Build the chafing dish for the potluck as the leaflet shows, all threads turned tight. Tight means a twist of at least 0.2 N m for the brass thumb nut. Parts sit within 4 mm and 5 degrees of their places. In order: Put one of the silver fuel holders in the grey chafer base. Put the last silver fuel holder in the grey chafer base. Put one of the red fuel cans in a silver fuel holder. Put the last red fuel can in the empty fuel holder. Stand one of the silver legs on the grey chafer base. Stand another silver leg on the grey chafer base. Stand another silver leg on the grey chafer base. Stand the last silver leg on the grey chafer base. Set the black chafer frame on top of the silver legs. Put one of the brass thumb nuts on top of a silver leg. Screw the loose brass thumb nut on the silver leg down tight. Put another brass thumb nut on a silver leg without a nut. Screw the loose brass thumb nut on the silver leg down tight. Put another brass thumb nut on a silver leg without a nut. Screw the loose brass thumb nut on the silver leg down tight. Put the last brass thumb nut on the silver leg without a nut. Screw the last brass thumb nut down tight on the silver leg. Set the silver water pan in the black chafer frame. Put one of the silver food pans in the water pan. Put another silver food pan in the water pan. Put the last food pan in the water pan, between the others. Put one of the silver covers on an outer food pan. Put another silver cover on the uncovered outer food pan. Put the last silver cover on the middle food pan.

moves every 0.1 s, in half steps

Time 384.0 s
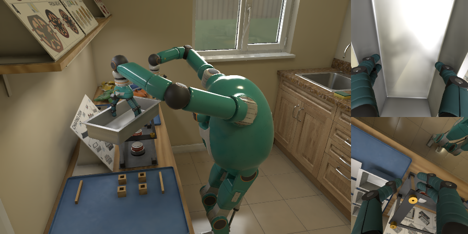C526 R466642622500600500565500424031t500476645i512524646m488523646e516584677 L442618507500600500408500540117t500564646i512430647m488430647e499579461

L500502591501472502500e480494561
L500510591501472502500e480498561
L501516590500472500500e481502562
L500522588502472499500e481506565
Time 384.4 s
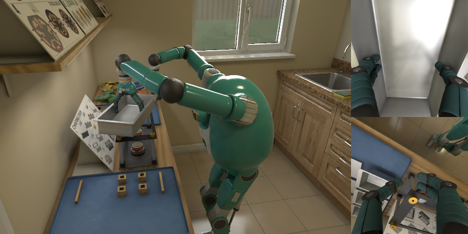C526 R466642622500600500565500424031t500476645i512524646m488523646e516584677 L442621527500600500402500518117t500565646i512430647m488430647e495579474

L500518588500474500500
L500520588500474500500
L500522588500472500500
L500522582500474500500
